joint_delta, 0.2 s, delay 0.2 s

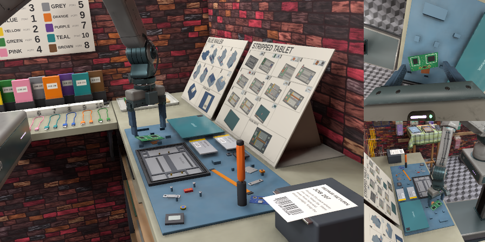R joints -16 50 26 102 -35 36 -52, 486 293 49, 0 -1 -100, 91 41 -1, 89. Torso joints 571. Base. Camera 405 -748 359, 17 95 -28, 98 -19 -8

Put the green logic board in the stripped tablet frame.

R500505500499496496494500 B500500500
